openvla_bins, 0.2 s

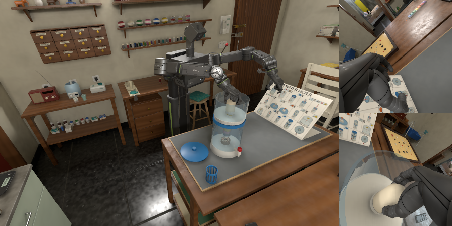R 349 -56 946, 7 85 52, 90 17 -40, 42, tips 13 9 104, 21 63 105, 5 64 105, -8 35 48, -18 35 43. L 695 -140 1125, 6 86 51, -38 -45 80, 34, tips 13 -7 93, 13 -71 93, 5 -37 62, -8 -34 56, -18 -33 50. Base. Camera 1570, -7 -85 -52

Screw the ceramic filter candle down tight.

128 128 128 129 148 141 87 129 132 126 128 126 127 128 126 127 127 129 127 128 128 128 128 128 128 128 128 128 109 128 128 128 128 128 128 128 128 128 128 128 128 128 128 128 128 128 128
